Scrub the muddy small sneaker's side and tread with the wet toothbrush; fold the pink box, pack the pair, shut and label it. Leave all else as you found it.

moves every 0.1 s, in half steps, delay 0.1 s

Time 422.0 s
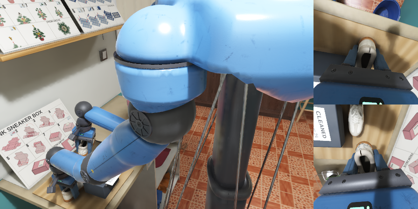C527 R405670460482598501402482510046e490634443 L396699422502600506406500534046e452612371

hold
hold
L502500499
hold
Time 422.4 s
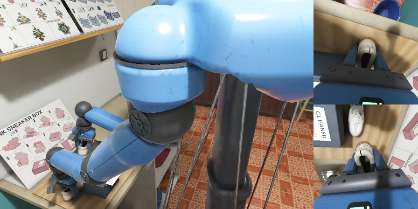C527 R404670461482598501402482510046e490634443 L396699422503600506406500534046e452612371

hold
hold
L498492501505502507500
L497482503511502515500
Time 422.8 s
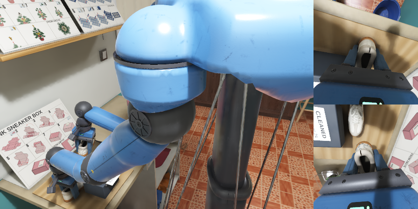C527 R404670461483598501402483510046e490634443 L396699422502600507406499534046e452612370

L495456504515502520500
L494432502518504523500
L496416484518502523500
L498408464515500520500
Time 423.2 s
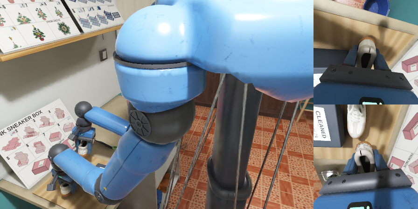C527 R404670461483598501402483510046e489634443 L395688423487597519409481535046e463623362

L499424431508496514500
L503452399500490506500
L506474380496484500500
L506486374494482496500
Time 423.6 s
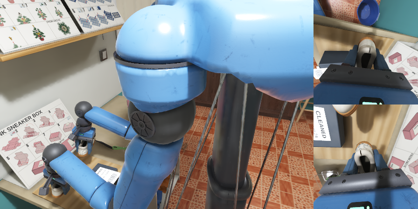C527 R404670461482598501402483510046e490634443 L396674405477595522409471529046e473630349

L505490372493480494500
L507490373492478492500
L507490373492476490500
L507490373492476490500
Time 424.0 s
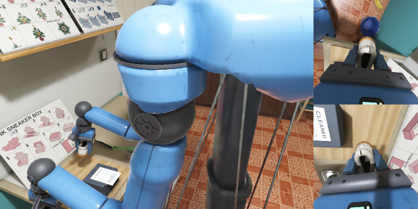C527 R404670460482598501402482510046e490634443 L397671377479597515404476516046e481634340

L507492393494480492500
L506494422497484493500
L503496455496490495500
hold
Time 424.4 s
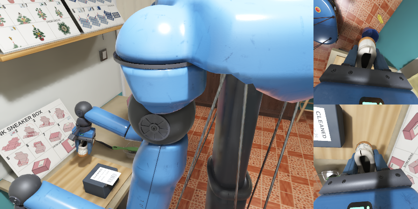C527 R405670460482598501402482510046e490634443 L398669356483598509402482503046e484634335

hold
hold
hold
B498497497
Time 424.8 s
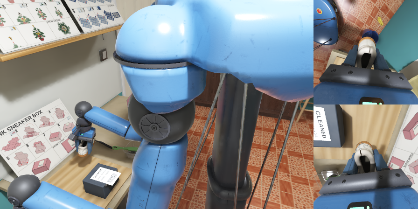C527 R404670461483598501402483510046e490634443 L398669356483598507402483503046e483634335

B494490490
B489481482
B485473474
B481467469
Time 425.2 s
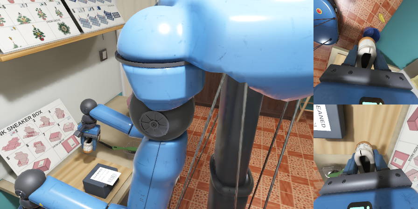C527 R411669470483599502402483514046e494634448 L401670365484598509402483507046e485634340

B478463465
B476462462
L501498497 B477463462
B478464464
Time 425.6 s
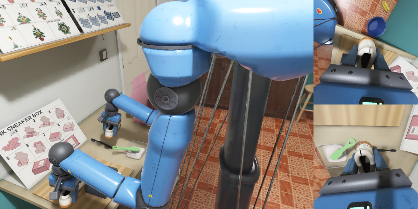C527 R433670499483598503405483525046e512634466 L411669396484598510403483518046e491634359

B480468468
B484473474
B489480480
B493488488
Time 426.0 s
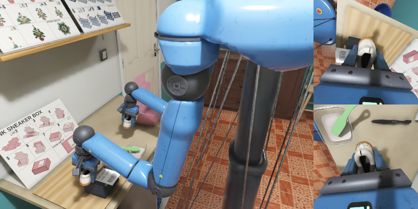C527 R453670519483598505407482533046e530634480 L422669419485598511405483526046e498634376

B497495495
B500496499
B500491499
B500485499
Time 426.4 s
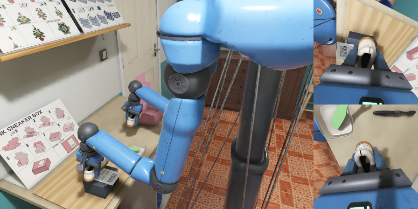C527 R456669522483598506408482535046e534634483 L424670422486598512406483528046e500634381

B499479498
B499473496
B498467496
B498463496
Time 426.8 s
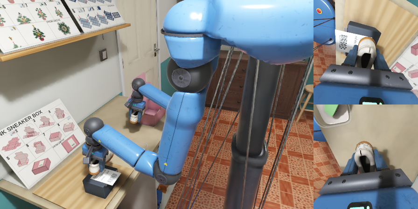C527 R461670533483598506408482536046e538634492 L428669434486598512406483529046e503634389

B498460495
B498456494
B498452494
B498449494
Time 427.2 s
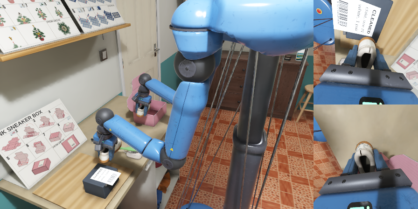C527 R470669552484598506409483537046e545634509 L434670453486598512406483530046e509634407

B498447493
B497444493
B497443493
B497442493
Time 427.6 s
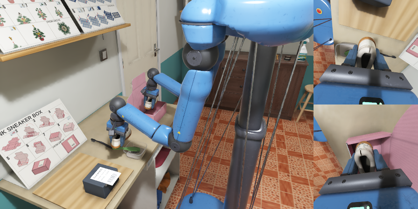C527 R482670577484598506410483539046e556634531 L444670478486598512407483532046e518634430

B497442492
B497442493
B497444493
B498445493
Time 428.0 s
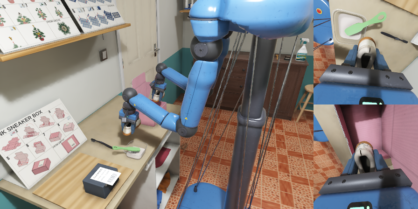C527 R495670602484598506410482541046e568634555 L455669505486598512408483534046e528634455

B498447493
B498450494
B497453494
B498457494
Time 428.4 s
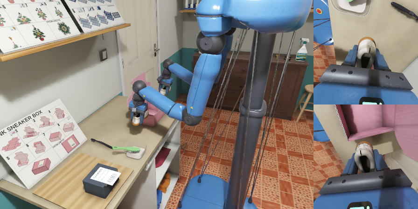C527 R507670625484598507411483543046e579634577 L465669529487598513408483536046e537634478

B498461495
B498466496
B499470496
B499475497
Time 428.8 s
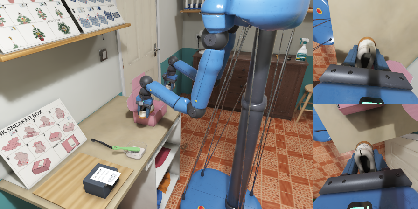C527 R516670642484598507412482544046e588634593 L473669546487598513409483538046e544634494

B499481498
B499487498
B500493499
hold
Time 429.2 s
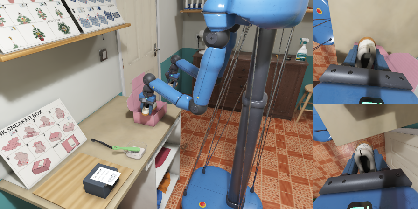C527 R521670649484598507412483545046e593634601 L477669554487598513409483538046e548634503

hold
hold
hold
hold
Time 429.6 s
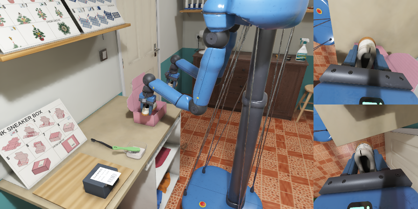C527 R520670649484598507412483545046e593634601 L476670553487598513409483538046e548634503

L497502525
L493506551501498497500
L490510569501498493500
L487514583501498493500
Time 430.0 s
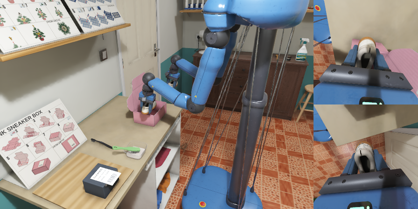C527 R521669649484598507412482545046e593634601 L476671561488598513409484537046e546634506

L486514591500496494500
L488514590497494493500
L491512582496494491500
L493514570496494491500
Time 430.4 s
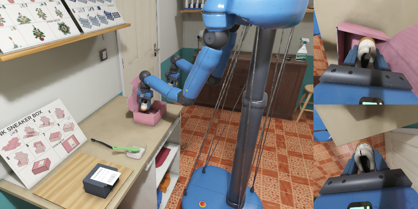C527 R520670649484598507412483545046e593634601 L473674580494599511407491534046e535629518

L495542539498496494500
L498574512
L501590497
L500588496
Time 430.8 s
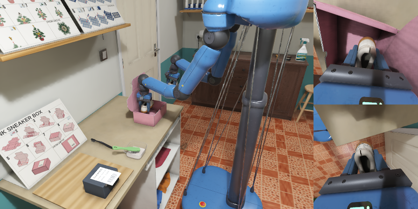C527 R520670649484598507412483545046e593634601 L472687588498600508406495532046e530624526

L501568497
L501546497500500500510
L499524498500500500505
hold
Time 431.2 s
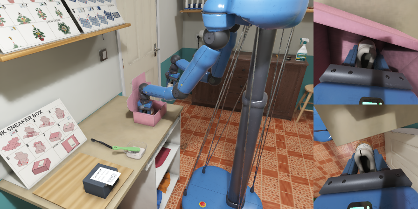C527 R520670649484598507412482545046e593634601 L472700588498600508406495532046e528623528

hold
hold
hold
hold
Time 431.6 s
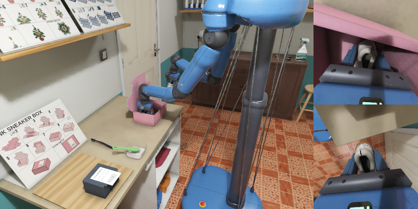C527 R520670649484598507412482545046e593634601 L472700588498600509406495532051e528623528

hold
L502486499
L502470499
L500464500
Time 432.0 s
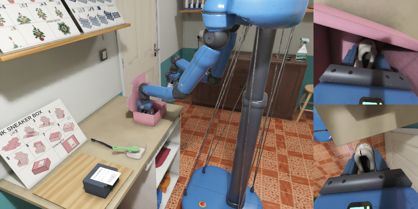C527 R520670649484598507412483545046e593634601 L472698587497600509406495532051e529623527

R498498494 L500458500
R487500475 L500428500
R475504450497498499500 L500398494501500502497
R465506426495498498500 L499402461505500507500
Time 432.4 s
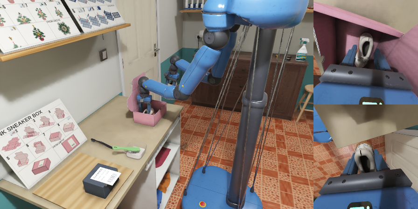C527 R518670645484598507412483545046e593634601 L472685588497600509406494532051e530624526

R456506410495498498500 L498422427508502510500
R453506403495496498500 L500444402511502511500
R453506403494496496500 L499460390510500513500
R451506404494498496500 L499466383505498513494
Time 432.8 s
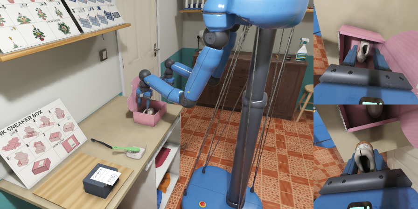C527 R508672625486599503411487543046e590634599 L472669571489598516407484532048e537630515

R452506405494500496500 L498468388503498512492
R454508406495500493500 L499474409502498510500
R454508406496500491500 L501482435500496506500
R454506406498502490500 L501492465
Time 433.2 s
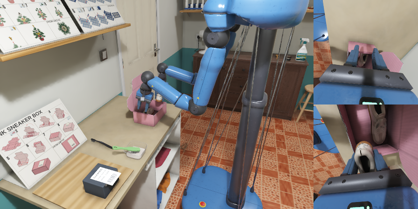C527 R497674604491600499410492543046e582632596 L471662549481596519408475530040e547634502

R452506407497504488500
R457506414499504487500
R465512428499504487500
R480542458499502492500 L500498500
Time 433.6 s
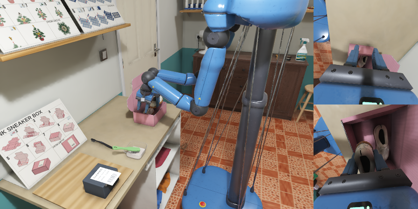C527 R488676584501600499411501545046e568627590 L471662546480596518408475529040e549635501

R495572489
R501588502
R502588504
R502568504
